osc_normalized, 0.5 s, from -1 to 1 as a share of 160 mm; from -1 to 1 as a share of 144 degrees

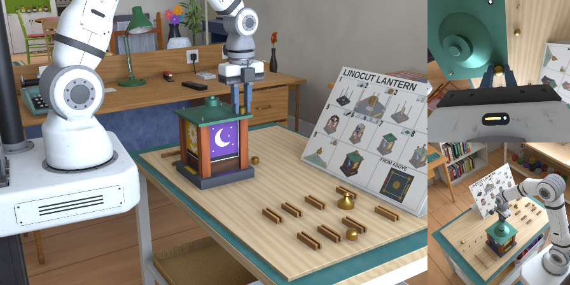R 493 79 1025, 0 0 -100, 100 8 0, 24. Base. Camera -30 -1060 1368, 34 88 -33, 93 -37 -3

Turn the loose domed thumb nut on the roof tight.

[0.000, 0.000, 0.000, 0.000, 0.000, -0.404, 0.76, 0.000, 0.000, 0.000]
